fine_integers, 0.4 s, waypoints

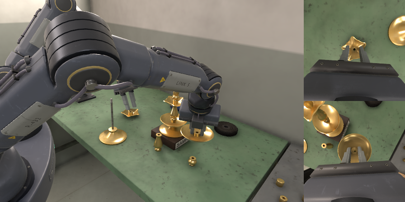R 628 -164 132, 26 33 -91, 79 -61 0, 20. L 516 229 47, 18 -33 -93, -88 -48 0, 31. Base. Camera 272 -656 510, 33 84 -43, 94 -35 4
62790,-16435,13211,-25965,-12813,-5800,2048,51551,22868,4720,24963,-14845,4884,3083,0,0,0

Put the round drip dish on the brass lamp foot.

52433,-8802,20081,-23845,-15768,-5251,47,51551,22897,4747,24970,-14848,4889,3083,6,-1,-4
